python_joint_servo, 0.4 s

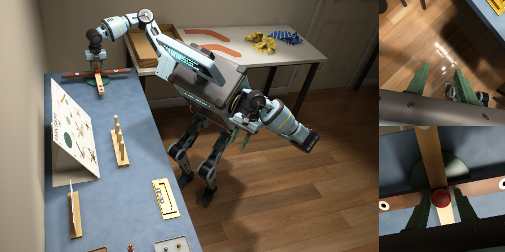R joints 62 129 -42 99 124 -75 104, 314 -636 77, -1 0 -100, -85 53 1, 43. L joints 156 77 -70 130 110 -110 56, 385 349 193, 34 0 -94, 0 -100 0, 44. Torso joints 226. Base. Camera 1388 703 1147, -65 -39 -65, -60 79 12
right.servo_j([1.083, 2.255, -0.736, 1.736, 2.168, -1.312, 1.822])
right.gripper.move(0.043)
left.servo_j([2.720, 1.347, -1.227, 2.262, 1.914, -1.915, 0.975])
left.gripper.move(0.044)
torso.move(0.226)
base.move(0.000, 0.000, 0.000)

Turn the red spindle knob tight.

right.servo_j([1.237, 2.149, -0.732, 1.732, 2.038, -1.447, 0.977])
